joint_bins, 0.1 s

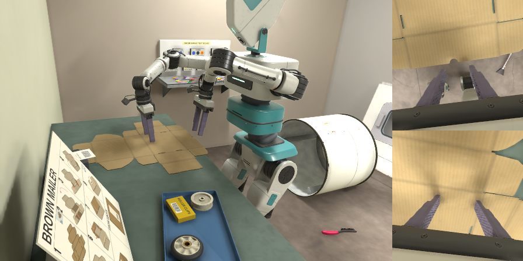R joints 97 24 -110 73 -73 81 -135, 521 -153 16, -13 0 -99, -1 -100 0, 84. L joints 109 -11 -107 108 93 -71 116, 293 -95 31, 19 1 -98, -2 -100 -1, 57. Torso joints 349. Base. Camera 883 1075 554, -41 -83 -37, -90 43 4

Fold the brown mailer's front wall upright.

127 128 128 128 127 127 128 167 128 128 128 128 128 128 128 113 128 128 128 128
